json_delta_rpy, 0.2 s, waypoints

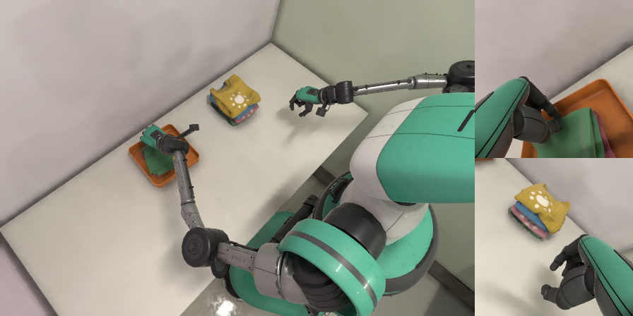R 395 -301 135, 5 0 -100, 100 8 5, 13, tips 15 27 125, 15 67 125, 6 43 74, -10 40 66, -21 39 60. L 692 162 57, 24 1 -97, -97 -3 -24, 0, tips 12 -39 124, 16 -53 126, 7 -45 63, -10 -43 56, -22 -42 51. Base. Camera 158 403 992, 26 -39 -88, -72 -69 10

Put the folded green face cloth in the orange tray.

{"right": {"position": {"x": -0.1, "y": 0.1, "z": 0.3}, "thumb": {"thumb_x": 0.0, "thumb_y": -0.4, "thumb_z": 0.0}, "index": {"index_x": -0.1, "index_y": -0.5, "index_z": -0.1}, "middle": {"middle_x": 0.1, "middle_y": 0.3, "middle_z": -0.5}, "ring": {"ring_x": 0.0, "ring_y": 0.0, "ring_z": 0.1}, "little": {"little_x": -0.3, "little_y": 0.2, "little_z": -0.7}}, "left": {"position": {"x": 4.2, "y": 0.0, "z": -6.4}, "rotation": {"roll": 0.0, "pitch": -0.1, "yaw": 0.0}, "thumb": {"thumb_x": 7.4, "thumb_y": -31.8, "thumb_z": -15.3}, "index": {"index_x": 7.1, "index_y": 33.1, "index_z": -18.1}, "middle": {"middle_x": 0.0, "middle_y": 0.2, "middle_z": 0.1}, "ring": {"ring_x": -0.1, "ring_y": 0.4, "ring_z": -0.1}, "little": {"little_x": 0.4, "little_y": 0.0, "little_z": 0.0}}}
